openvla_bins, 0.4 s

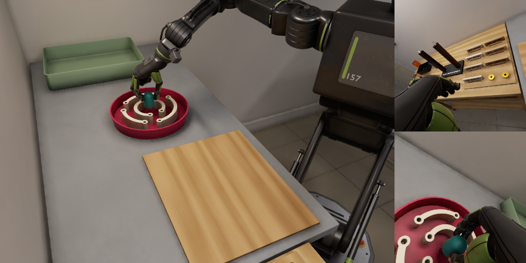R -159 -116 1001, -2 79 61, -99 7 -12, 26, tips 15 26 124, 24 66 125, 5 67 125, -10 43 56, -22 42 51. L 404 40 497, -2 79 61, 57 -50 66, 96, tips 15 12 123, 21 -106 124, 4 -106 125, -13 -107 122, -28 -104 102. Base. Camera 610, 2 -79 -62

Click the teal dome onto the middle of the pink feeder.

128 134 131 127 127 129 31 127 128 128 128 128 128 128 128 128 128 128 128 128 128 128 128 128 128 128 128 128 255 128 128 128 128 128 128 128 128 128 128 128 128 128 128 128 128 128 128
